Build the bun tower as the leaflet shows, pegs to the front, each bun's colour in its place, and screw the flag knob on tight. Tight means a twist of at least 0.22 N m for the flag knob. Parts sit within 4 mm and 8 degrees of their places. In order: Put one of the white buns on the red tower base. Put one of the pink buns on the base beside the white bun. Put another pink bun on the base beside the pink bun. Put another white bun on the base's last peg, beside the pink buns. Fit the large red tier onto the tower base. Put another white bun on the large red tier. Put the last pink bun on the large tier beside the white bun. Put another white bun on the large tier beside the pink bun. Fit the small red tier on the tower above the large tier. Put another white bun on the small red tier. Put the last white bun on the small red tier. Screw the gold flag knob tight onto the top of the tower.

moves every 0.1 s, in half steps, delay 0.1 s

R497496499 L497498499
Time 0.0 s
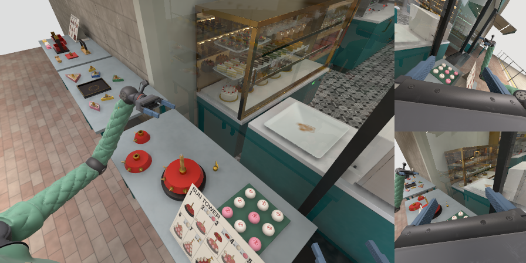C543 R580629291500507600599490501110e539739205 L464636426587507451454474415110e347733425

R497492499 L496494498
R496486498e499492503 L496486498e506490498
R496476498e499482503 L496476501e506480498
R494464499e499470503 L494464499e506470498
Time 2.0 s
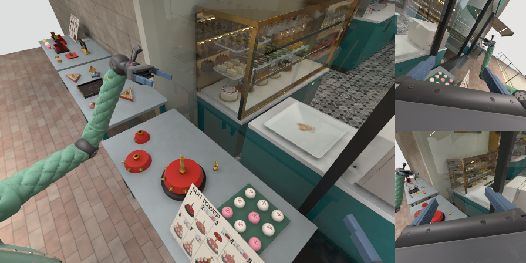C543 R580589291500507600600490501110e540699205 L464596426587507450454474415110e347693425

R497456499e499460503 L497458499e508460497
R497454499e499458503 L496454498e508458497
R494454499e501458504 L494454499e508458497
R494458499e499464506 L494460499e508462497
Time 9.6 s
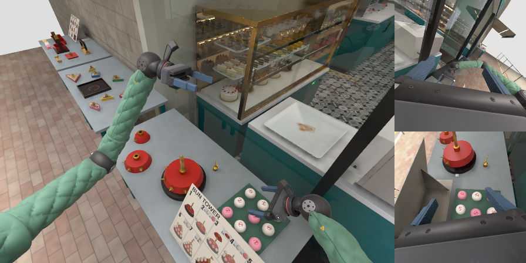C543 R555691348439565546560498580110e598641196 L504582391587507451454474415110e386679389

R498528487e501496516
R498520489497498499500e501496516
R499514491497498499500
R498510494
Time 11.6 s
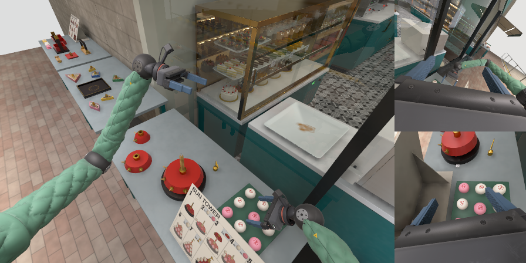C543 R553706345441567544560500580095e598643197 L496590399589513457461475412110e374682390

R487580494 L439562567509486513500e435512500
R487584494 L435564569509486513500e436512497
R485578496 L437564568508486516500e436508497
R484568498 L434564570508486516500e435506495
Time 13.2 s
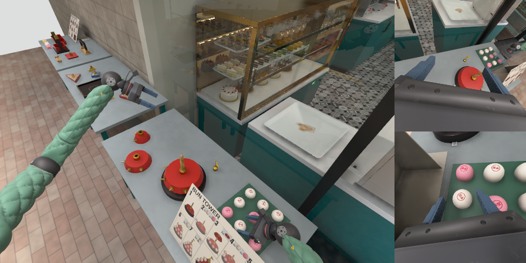C543 R548738344441567545561500580072e596655202 L442648461582557506512493401110e318683383

L445552555508488512500e487500494
R499498498 L453544548507488510500
L462532537506490508500
L479516519
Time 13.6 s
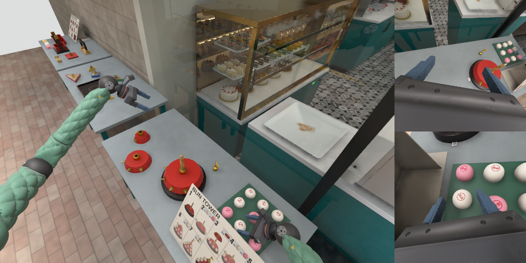C543 R548738344441567545561500580072e596655202 L431660474576563516521499402110e313683381

L493502504
hold
hold
hold
hold
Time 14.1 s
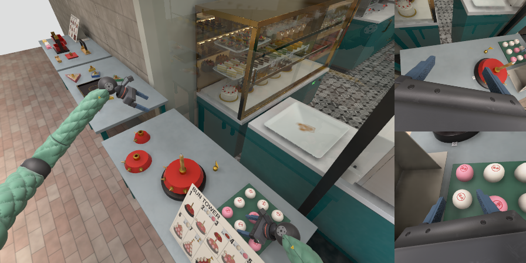C543 R548738344441567545561500580072e596655202 L429661475575564517523500403110e312683381

R501498497 L499494496
L499492496
L499494496
hold
hold
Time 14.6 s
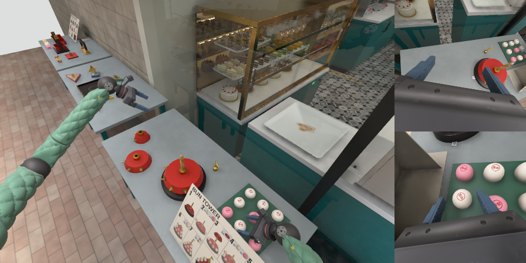C543 R548738344441567545561500580072e596655202 L429661475575564517523500403110e312683381

R499498498
R497508499
R494518502
R491528504
R490530507
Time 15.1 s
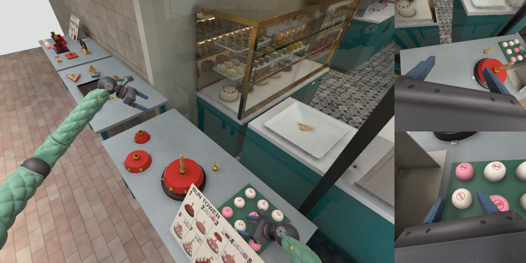C543 R547741345441567545561500580072e595658203 L429661475575564517523500403110e312683381

R490528507
R492522503
R496512501
hold
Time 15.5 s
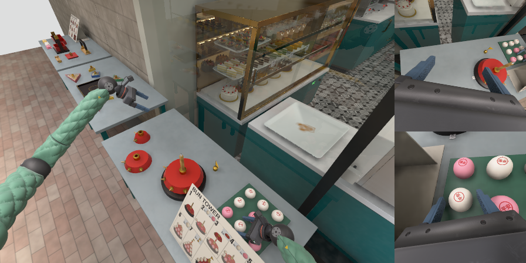C543 R545748346441567545561500580072e594661206 L429661475575564517523500403110e312683381

hold
R501496497502500499460
R501496497502500499460
R499498498500500500460
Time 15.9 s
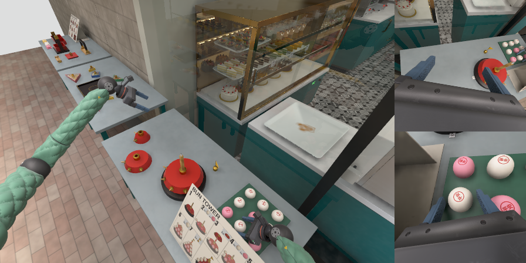C543 R545748346441567545561499580055e594661205 L429661475575564517523500403110e312683381

R499498498500500500460
R499498498500500500490
R499498498500500500490
R499498498500500500490
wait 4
R499476498e503490515
R497454502501500497500
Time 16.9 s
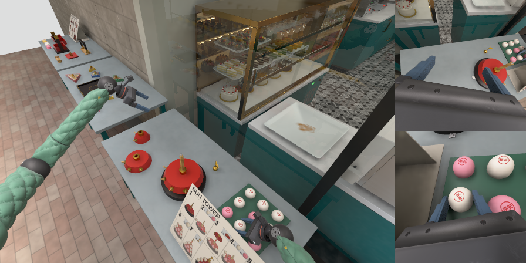C543 R545747346441567545561500580054e594661206 L429661475575564517523500403110e312683381

R494436509500500493500
R487424513502500492500
R481414522501502487500
R475408528502504484500
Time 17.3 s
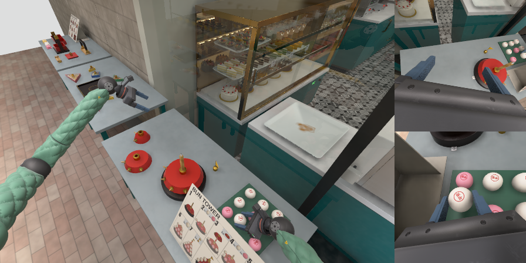C543 R543731350446571546561495579054e597650206 L429661475575564517523500403110e312683381

R467406536502504482500e506442546
R461408543503504479500
R454412547505506478500
R450420547506508477500
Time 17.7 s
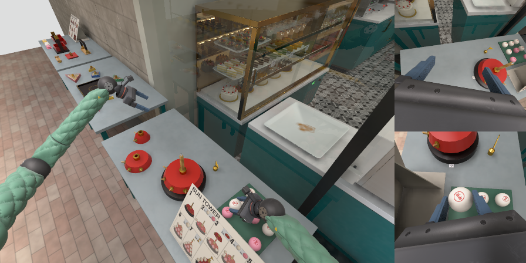C543 R535711359459577550562484576054e598637216 L429661475575564517523500403110e312683381

R446422552509510477500
R442430553507510478500
R434438553507510478500
R428442555509510477500e476470605
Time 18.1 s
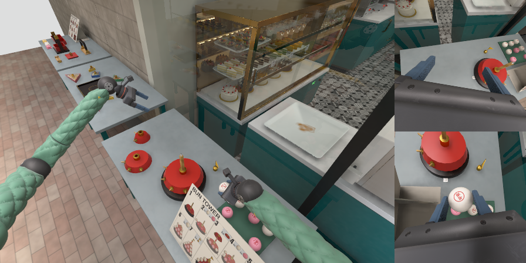C543 R522696372477579556564469571054e596629232 L429661475575564517523500403110e312683381

R423448554509512477500
R420456553506512477500
R415466549505512478500e454488622
R411474547506512479500e444484626
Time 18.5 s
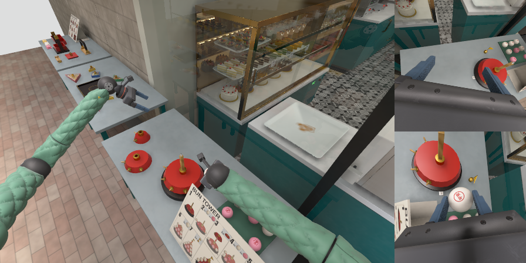C543 R504687384495579561563455563054e588623255 L429661475575564517523500403110e312683381

R410486545505512478500e433488631
R411496542503512479500e425494629
R411512540500514481500e416502627
R414522540498514482500e410508622 Le516502506
